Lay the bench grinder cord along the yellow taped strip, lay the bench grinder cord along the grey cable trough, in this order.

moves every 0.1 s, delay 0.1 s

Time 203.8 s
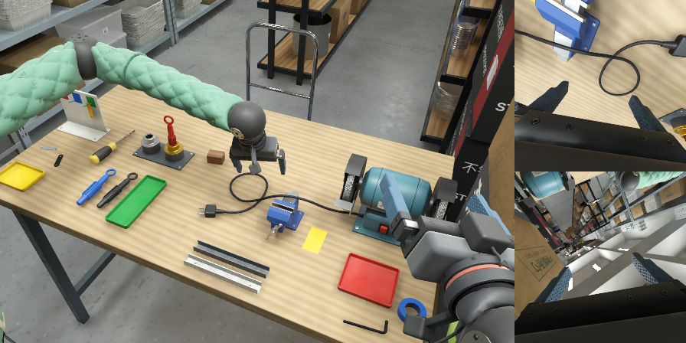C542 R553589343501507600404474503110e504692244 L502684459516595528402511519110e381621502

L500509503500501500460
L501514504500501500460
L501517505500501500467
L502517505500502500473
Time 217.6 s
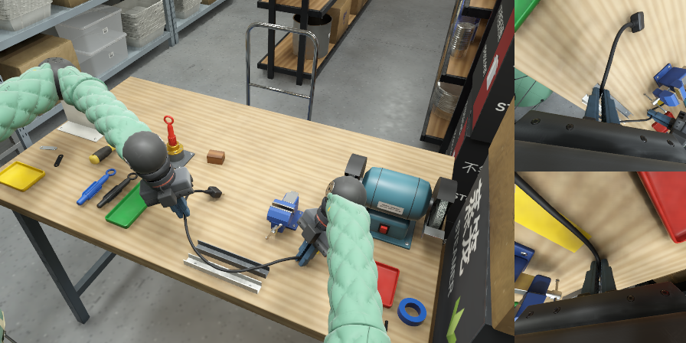C542 R525708401464592487554509416006e522647283 L454685420524597510596475514006e356639506

R498499500510493484500 L499501498500499499500
R499498500511493484500 L499501498
R498499500511494485500 L499501499
R499499500510494485500 L500501498
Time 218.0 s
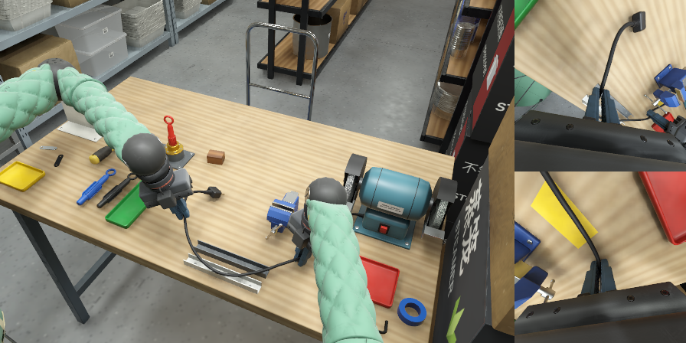C542 R525708402486599500563509423006e524645275 L454686420525596510595474515006e355640506

R499498500510494486500 L500501498
R499497500509495488500 L499501498500499500500
R499497499507496491500
R498498500504497493500 L499500499
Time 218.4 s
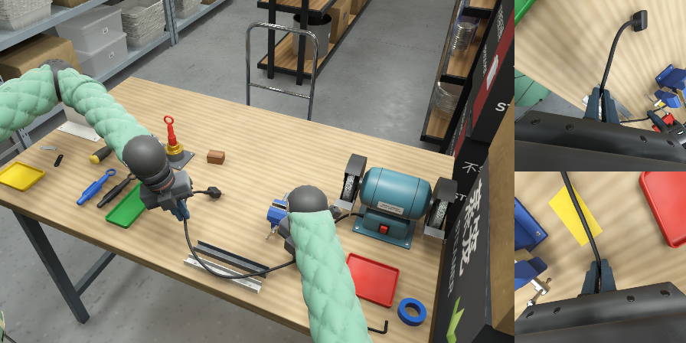C542 R524708402503599512570506429006e524644270 L454687419525596510595474516006e356641506

hold
R499499499501500499500
R500498498
hold
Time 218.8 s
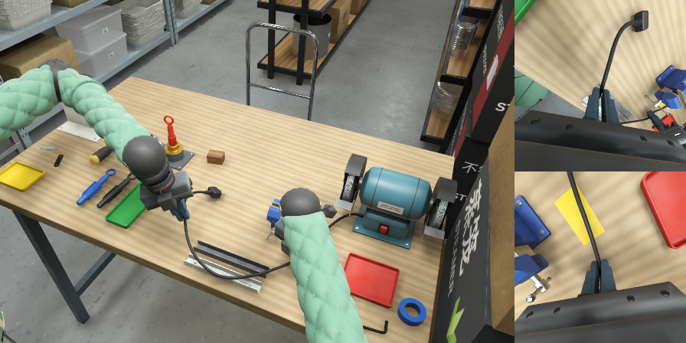C542 R524708402506599513571505430006e524644269 L454687419525596510595474516006e355641506

R499498498500500500540
R499498499500500500540
R499499499500499500540
R499499499500499500540
R499499498500500500540
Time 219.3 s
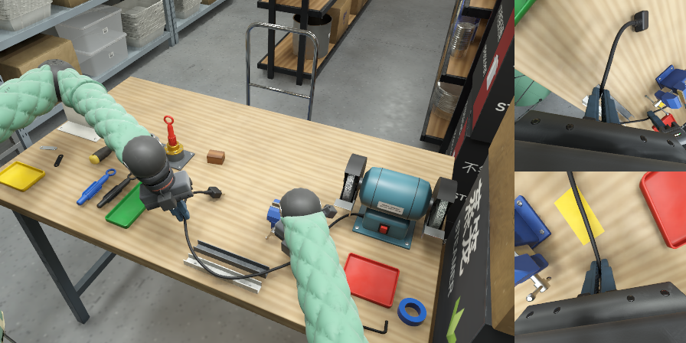C542 R524708402506599513571505430006e524644269 L454687419525596510595474516006e355641506

R500498498500500500540
R500498498500500500540
R500498499500500500525
hold
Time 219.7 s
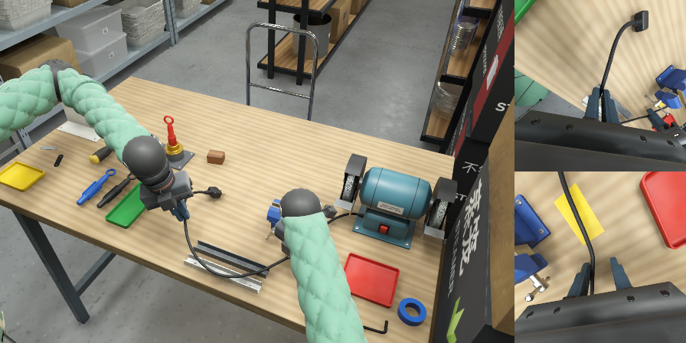C542 R524708402506599513571505430046e524644269 L454687419525596510595474516006e355641506

hold
hold
hold
R499494499
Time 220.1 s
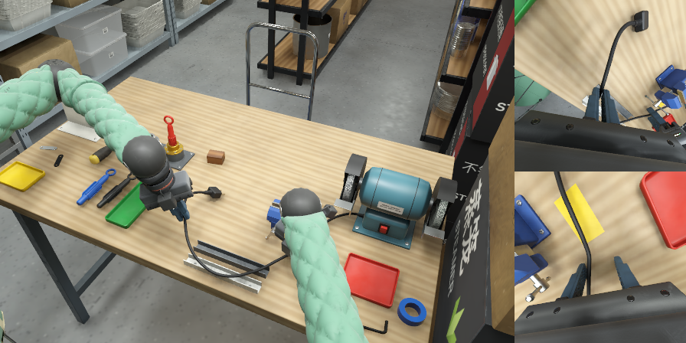C542 R524708402506599513571505430050e524644269 L454687419525596510595474516006e355641506

R499489498501500500496
R498481498501501500500
R496476497501503499492
R490472495502506498500
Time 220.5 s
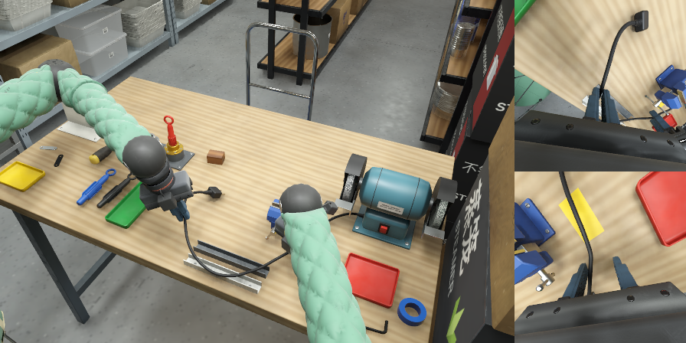C542 R524702402507599514570505429041e525641268 L454687419525596510595474516006e355641506

R484472491504509498495
R478476488506512497500
R475480485507515497500
R473484484507517496500
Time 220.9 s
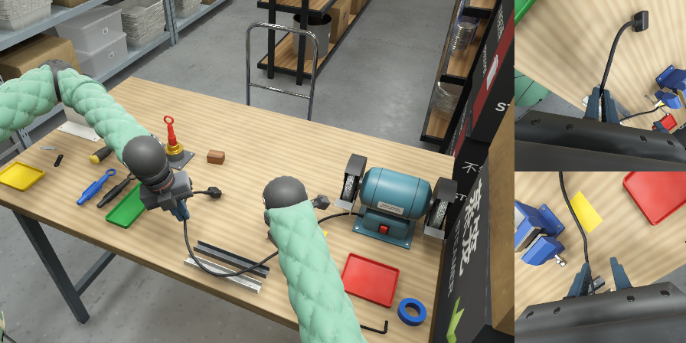C542 R516692398514597520558509419036e525638261 L454687419525596510595474516006e355641506

R475485485507516496500
R478487488506513497500
R484490491504510498497
R491494494502506499497
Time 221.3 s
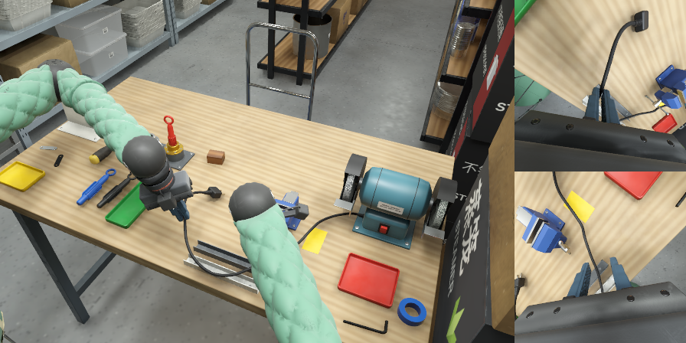C542 R507687393522594524542513410036e525638257 L454687419525596510595474516006e355641506

R496497497501502500497
hold
R499499499500500500500
hold
hold
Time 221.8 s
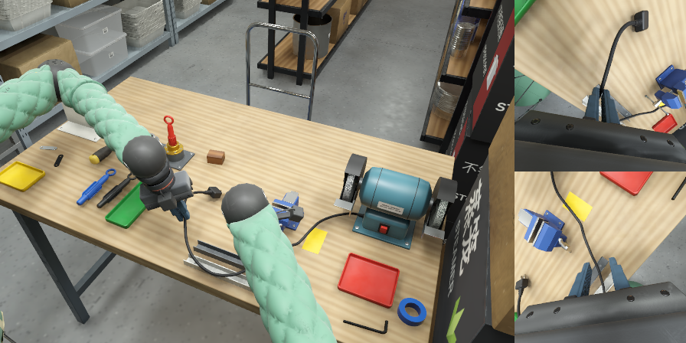C542 R506687392523594525540514409033e525638257 L454687419525596510595474516006e355641506

R499498498
hold
hold
hold
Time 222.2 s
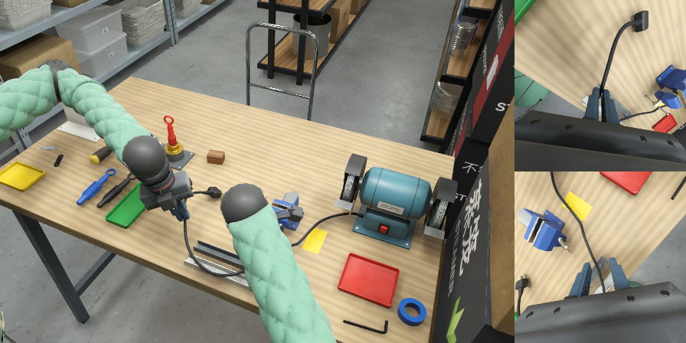C542 R506687392523594524540514409033e525638257 L454687419525596510595474516006e355641506

R499504504501498500493
R499509509502495499500
R499517515503492499500
R500522517503491499500
R501525515503494499500
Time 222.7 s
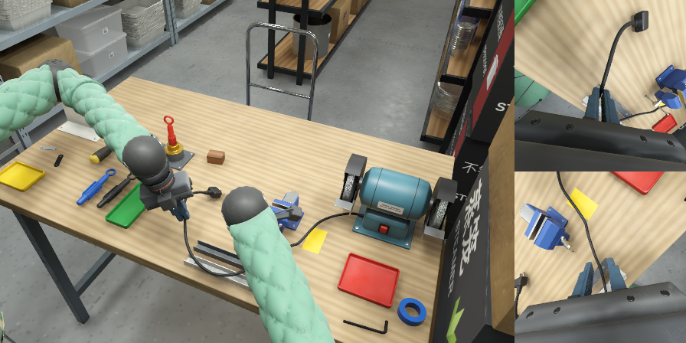C542 R506692397522593529547516413026e524643259 L454687419525596510595474516006e355641506

R503524512502496499500
R504520507
R503516505
R502509502
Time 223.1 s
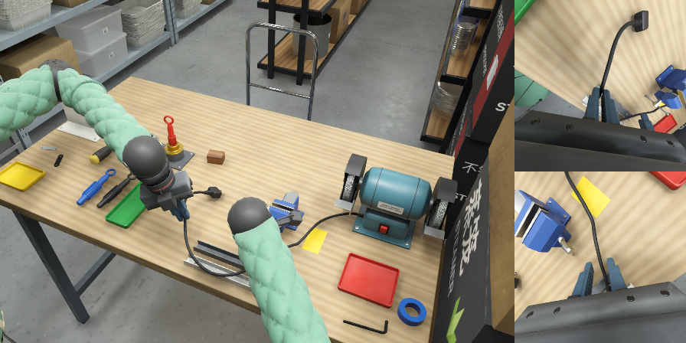C542 R507702402521593532551517416026e523647262 L454687419525596510595474516006e355641506

R501504501
hold
hold
hold
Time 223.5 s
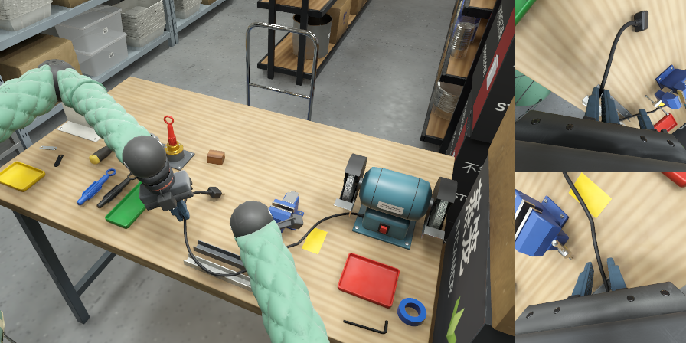C542 R508704403521592532551517416026e523648262 L454687419525596510595474516006e355641506

R499499498500500500474
hold
R499498499
hold
hold
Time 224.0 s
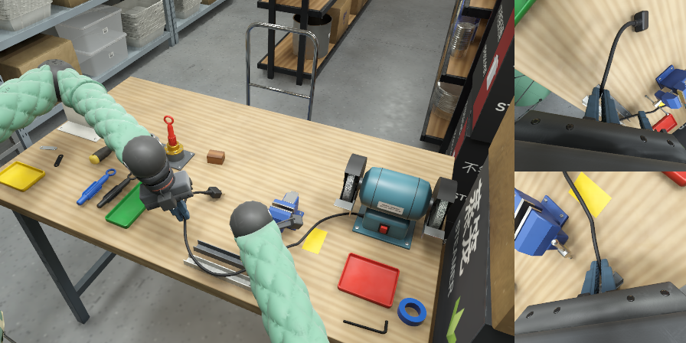C542 R508704403521593532551517416006e523648262 L454687419525596510595474516006e355641506

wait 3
R501498497499500501500 L496502500498500501500
R503497494498500501500 L492507502495500502500
R506496490496500502500 L486514505492499504500
R507495487494499502500 L481519507489499505500
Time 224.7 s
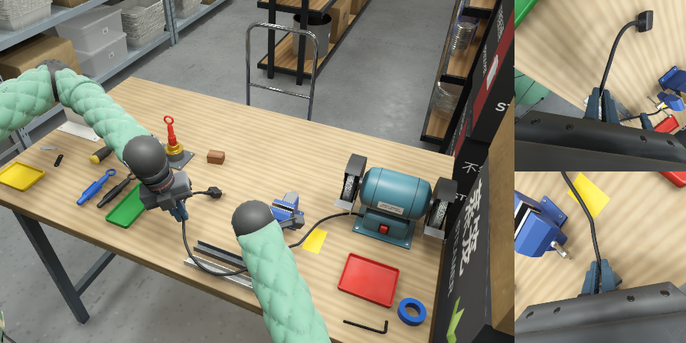C542 R509704402520593530551516416006e524647262 L452689420523597505596477517006e350642506

R509494486493499503500 L478522508487499506500
R509495486493499503500 L479521508488499505500
R508496489495499502500 L484516506491499504500
R505497492497499501500 L490509503494499503500
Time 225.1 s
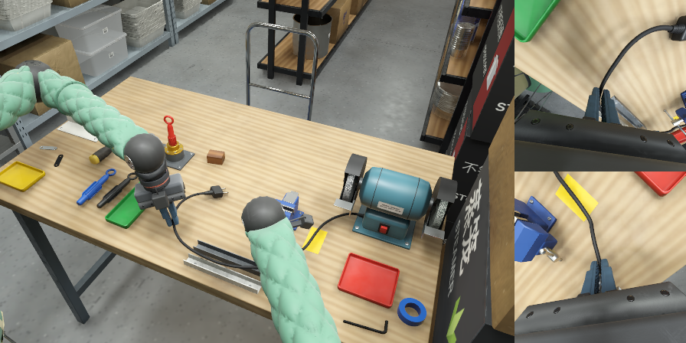C542 R512702397516596521552510415006e524643260 L444699424516598489597487522006e335642507

R503498495 L495503500
R501498497499500500500
L499499499
hold
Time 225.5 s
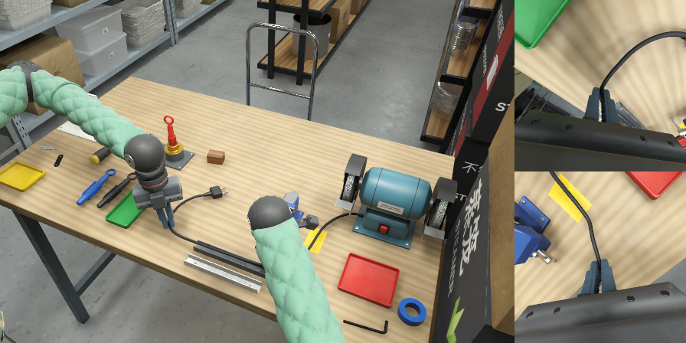C542 R513702395515597519552509415006e524643260 L442701424514598485597489523006e333642507

L499499500
R501500499 L499500501
R501502500 L499502502
R501505500 L499506503
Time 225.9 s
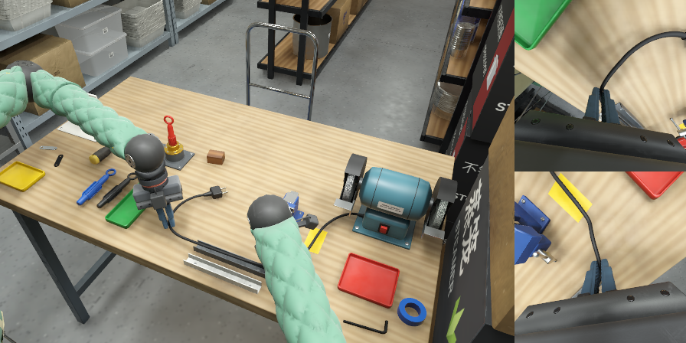C542 R513702395515597519552509415006e524643260 L442701425514598485597489523006e332642507

R501508500 L499509504
R501510500 L499511503
R501510499 L499511501e503502500
R501507499 L499509499
